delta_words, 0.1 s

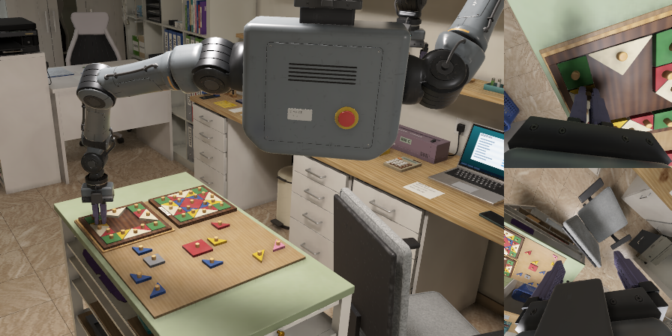R 459 335 1579, 0 100 0, 99 0 -17, 94. L -472 828 1516, 0 100 0, 99 0 15, 11. Base. Camera 866, 1 39 92, 100 -2 0

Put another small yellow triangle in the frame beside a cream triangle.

R right 0 L down 1 open 15
